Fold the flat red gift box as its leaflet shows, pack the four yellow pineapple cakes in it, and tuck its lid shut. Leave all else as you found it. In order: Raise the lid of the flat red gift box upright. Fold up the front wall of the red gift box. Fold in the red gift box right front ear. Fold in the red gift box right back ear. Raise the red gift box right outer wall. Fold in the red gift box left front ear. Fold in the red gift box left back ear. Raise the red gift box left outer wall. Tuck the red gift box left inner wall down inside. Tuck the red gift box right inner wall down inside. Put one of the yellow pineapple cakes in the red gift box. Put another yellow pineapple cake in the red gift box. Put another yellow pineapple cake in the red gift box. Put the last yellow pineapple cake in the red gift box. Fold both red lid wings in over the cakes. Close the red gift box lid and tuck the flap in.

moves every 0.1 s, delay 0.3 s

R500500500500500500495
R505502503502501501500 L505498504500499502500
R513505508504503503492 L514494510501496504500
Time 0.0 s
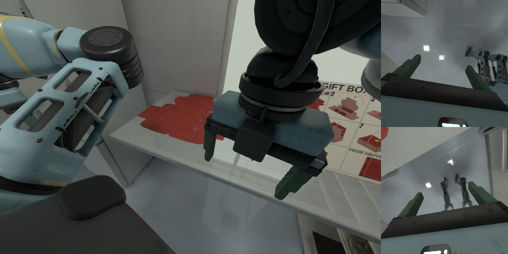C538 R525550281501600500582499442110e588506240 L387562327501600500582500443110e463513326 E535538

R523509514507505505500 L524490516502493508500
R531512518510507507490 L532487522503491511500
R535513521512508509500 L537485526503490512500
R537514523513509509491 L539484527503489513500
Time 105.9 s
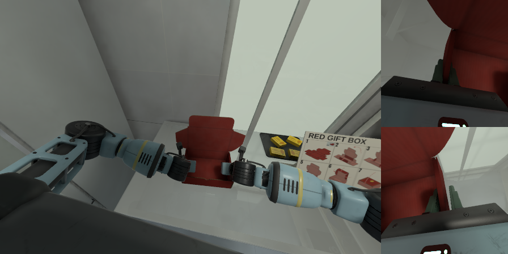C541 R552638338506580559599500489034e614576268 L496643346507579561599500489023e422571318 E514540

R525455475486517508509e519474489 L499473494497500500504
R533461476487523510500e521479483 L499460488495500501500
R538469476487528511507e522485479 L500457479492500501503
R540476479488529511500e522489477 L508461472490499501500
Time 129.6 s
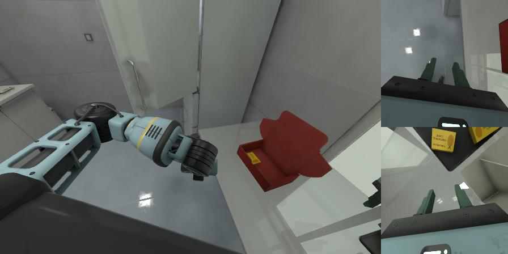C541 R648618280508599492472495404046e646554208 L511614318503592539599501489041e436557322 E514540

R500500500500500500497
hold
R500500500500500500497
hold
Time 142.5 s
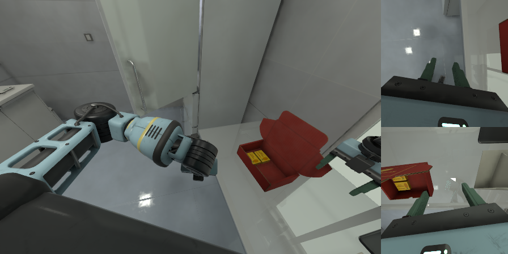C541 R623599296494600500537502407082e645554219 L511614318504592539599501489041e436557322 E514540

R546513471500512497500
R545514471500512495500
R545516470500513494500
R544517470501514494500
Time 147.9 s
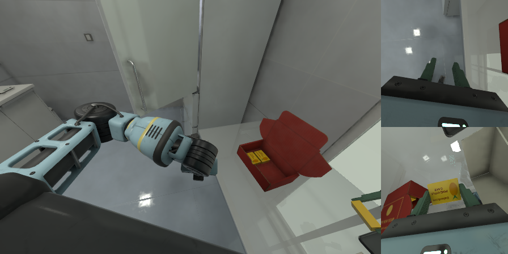C541 R632614283448585507492503400068e646554205 L511614318503592539599501489041e436557323 E514540

R455484531498502488500
R459488534497501483500
R468493539497498477500
R477500543496494472500
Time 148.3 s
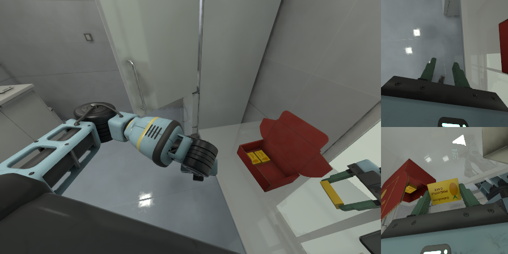C541 R612606296457590507489502401068e646554216 L511614318503592539599501489041e436557322 E514540

R489508546496490471500e473497572
R500516547497486472500e468496564
R510525546499482474500
R515532541500480478500
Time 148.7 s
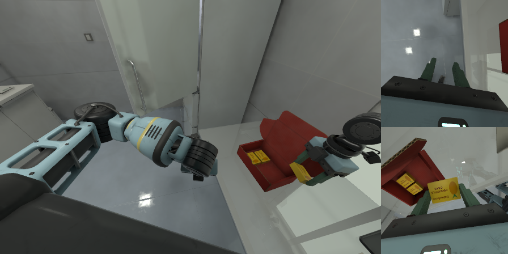C541 R601606314494600499498499400068e638554245 L511614317503592539599501489041e436557322 E514540

R514535530500484486500
R511531520501489492500
R507520509501494496500
hold
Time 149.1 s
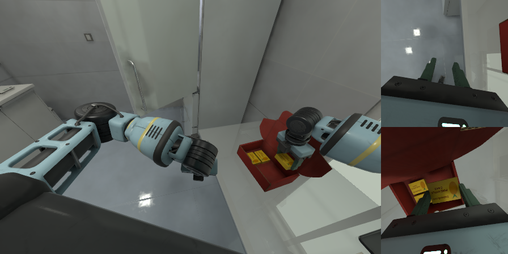C541 R606618332526597501523495403068e626557263 L511615318503592539599501489041e436557322 E514540

hold
hold
hold
hold
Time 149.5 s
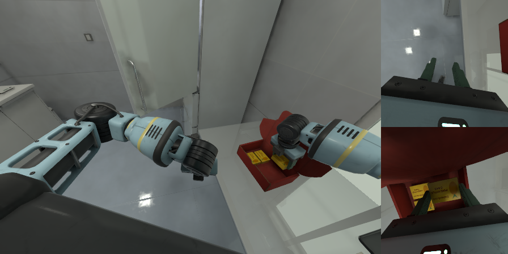C541 R607623335530595504528495404068e624559264 L511614318503592539599501489041e436557322 E514540

R500519500
R499537500e495514503
R499540499
R500533500
R500526500
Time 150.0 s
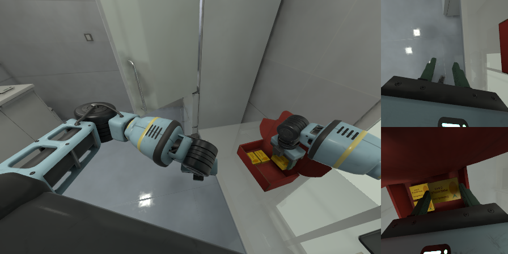C541 R607629335529596503528495404068e623563265 L511614318503592539599501489041e436557323 E514540

R500521500500500500511
R500512500
hold
hold
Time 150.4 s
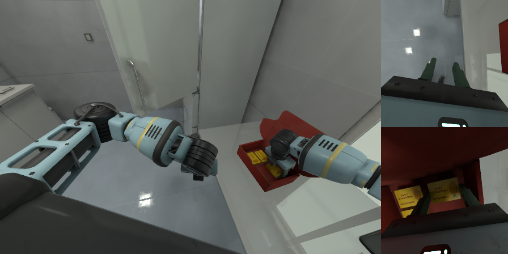C541 R607643334529596503528495404071e621568265 L511614318503592539599501489041e436557322 E514540

hold
hold
R500483500
R499466499
R498455494500499502500e512477493
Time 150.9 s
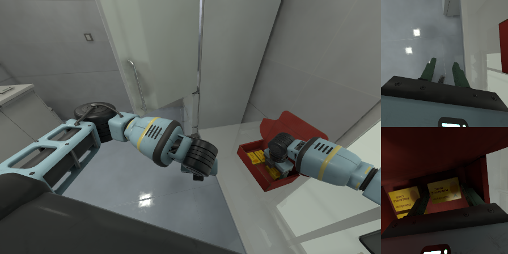C541 R607645334530595503528495404079e620569265 L511614318503592539599501489041e436557322 E514540

R497453485499498504500e517475488
R497456473498497508500
R497464460496497513500
R503468454496497516500
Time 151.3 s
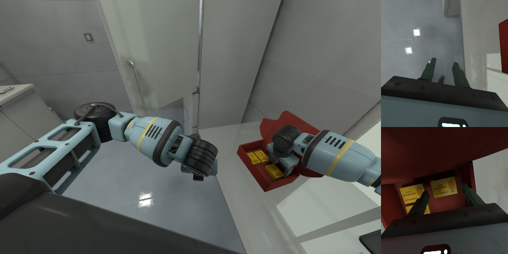C541 R607630333528596504529495404079e626560262 L511614318504592539599501489041e436557322 E514540

R510473451495497517500
R518479451494497518500
R524484453494498519503
R530490455495500518500
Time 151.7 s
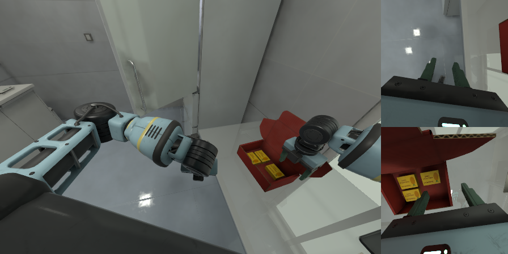C541 R607614315509600500534497406079e638555244 L511614318504592539599501489041e436557322 E514540

R535495458495501516500
R538499460495502514500
R539502462496502512500
R540506464497503510500
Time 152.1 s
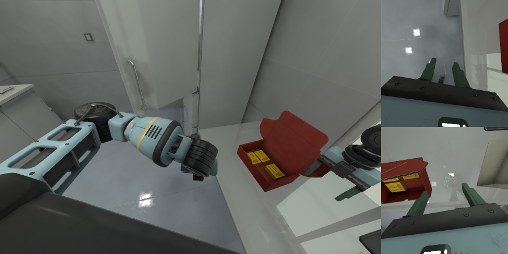C541 R618607295482598493536500407082e645553221 L511614318504592539599501489041e436557322 E514540

R541509465498505508503
R541512465498506506500
R541515464498506504500
R538517464499506502500
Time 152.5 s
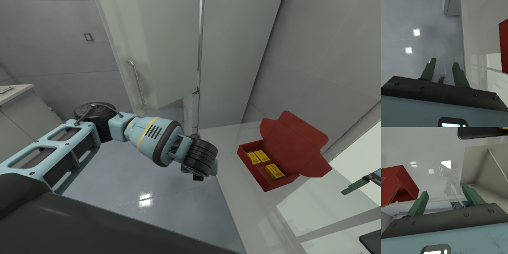C541 R636609278465593489532501405084e646551207 L511614318504592539599501489041e436557322 E514540

R536519462500507499500
R534522460500508497500
R530523459500509496500
R525525456500509494500
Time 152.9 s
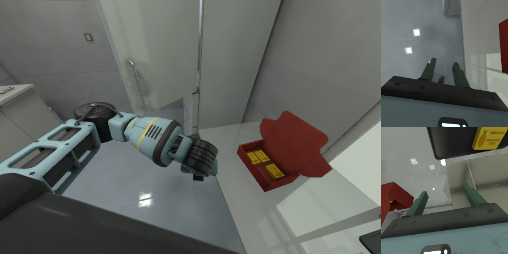C541 R653616262459591492523501403085e645550196 L511614318503592539599501489041e436557322 E514540

R519526456500509492500e493493471
R512525463500507492500
R506522474500505493500
R502514485500503496500
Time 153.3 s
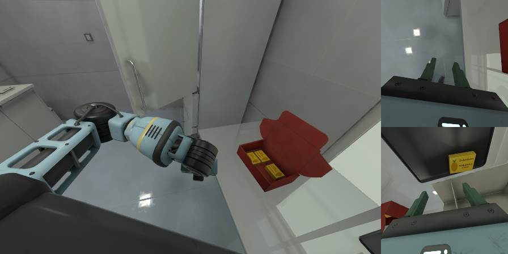C541 R665626243465594496510500401085e643546185 L511614318503592539599501489041e436557322 E514540

R500505495
R500500500
hold
hold
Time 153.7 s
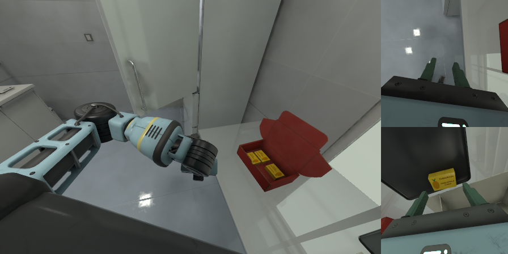C541 R668634233472596499503500400085e641545181 L511614318503592539599501489041e436557322 E514540

hold
R500512501
R500523501500499500497
R500525501
R500521500
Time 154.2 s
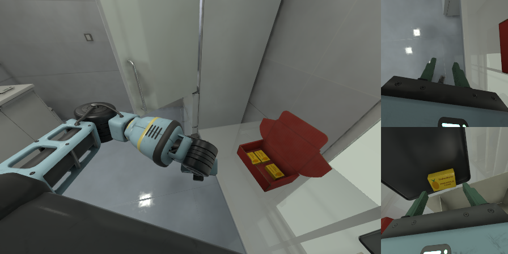C541 R668636234472596499503500400085e642545182 L511614318503592539599501489041e436557322 E514540

R500512500500500500497
hold
hold
R500500499500500500497
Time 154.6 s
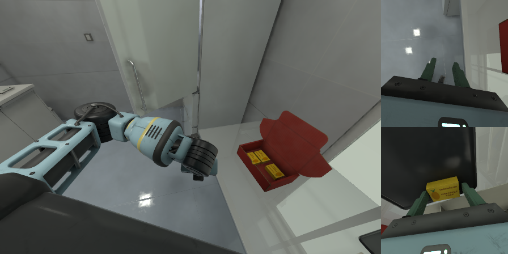C541 R668645234472596499504500400079e643548186 L511614318503592539599501489041e436557322 E514540

hold
R500500500500500500497
hold
R500500500500500500497
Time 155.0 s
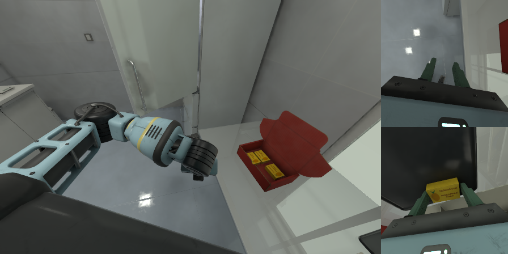C541 R668645234472596499504500400076e643548186 L511614318503592539599501489041e436557322 E514540

hold
R500500500500500500497
hold
hold
